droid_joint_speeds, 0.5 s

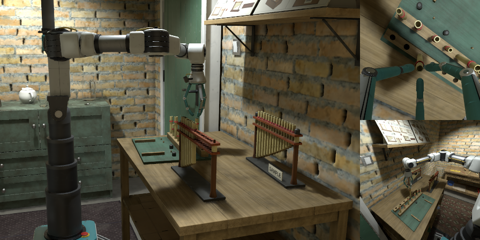R joints 94 29 -99 92 92 -83 -31, 633 -98 984, 1 0 -100, -6 100 0, 26, tips 0 -20 200, 17 9 199, -16 9 199. Torso joints 411. Base. Camera 65 -1854 1333, 26 94 -20, 96 -26 1

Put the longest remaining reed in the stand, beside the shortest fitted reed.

[-0.08, 0.00, -0.02, -0.02, -0.06, 0.07, -0.01, 0.85, 0.000, 0.000, 0.000, 0.000, 0.000, 0.000, 0.000, 0.000, 0.000, 0.000, 0.000, 0.000, 0.000]
